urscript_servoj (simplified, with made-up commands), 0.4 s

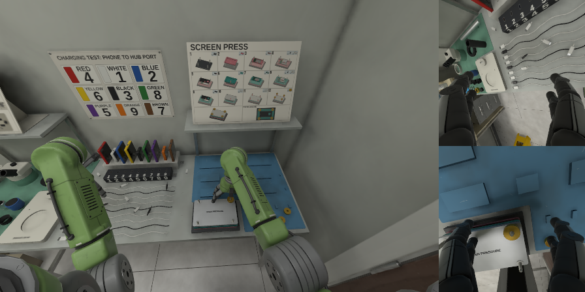R joints -22 -15 96 19 44 -125 162, 485 -32 68, 0 0 -100, -9 -100 0, 126, tips 18 -74 147, 18 74 146, -18 74 146, -18 -74 147. L joints 33 -29 95 64 115 131 163, 417 505 223, 19 47 -86, -26 -82 -50, 126, tips 18 74 147, 18 -74 146, -18 -74 146, -18 74 147. Torso joints 665. Base. Camera 116 4 718, 74 3 -68, 4 -100 0
right: servoj([-0.3880, -0.2556, 1.6821, 0.3295, 0.7698, -2.1883, 2.8223])
right: rq_move(0)
right: set_thumb([0.018, -0.074, 0.147])
right: set_index([0.018, 0.074, 0.146])
right: set_middle([-0.018, 0.074, 0.146])
right: set_ring([-0.018, -0.074, 0.147])
left: servoj([0.5836, -0.4976, 1.6600, 1.1185, 2.0121, 2.2883, 2.8404])
left: rq_move(0)
left: set_thumb([0.018, 0.074, 0.147])
left: set_index([0.018, -0.074, 0.146])
left: set_middle([-0.018, -0.074, 0.146])
left: set_ring([-0.018, 0.074, 0.147])
set_torso([0.665])
set_base([0.000, 0.000, 0.0000])

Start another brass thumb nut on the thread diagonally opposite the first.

right: servoj([-0.3874, -0.2702, 1.6614, 0.4405, 0.8395, -2.3038, 2.7848])
right: rq_move(44)
right: set_thumb([0.018, -0.059, 0.146])
right: set_index([0.018, 0.059, 0.147])
right: set_middle([-0.018, 0.058, 0.147])
right: set_ring([-0.018, -0.059, 0.146])
left: servoj([0.5836, -0.5059, 1.6819, 1.1010, 2.0167, 2.2819, 2.8458])
left: set_middle([-0.018, -0.074, 0.147])
set_torso([0.663])
set_base([0.000, 0.000, 0.0001])
